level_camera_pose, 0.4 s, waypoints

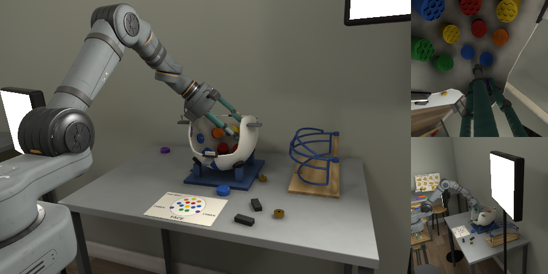R 95 281 940, 70 71 2, 18 -20 96, 46. Base. Camera 437, -2 29 96, 100 7 0
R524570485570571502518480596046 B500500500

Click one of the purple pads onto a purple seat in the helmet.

R523570486570571502518480596042
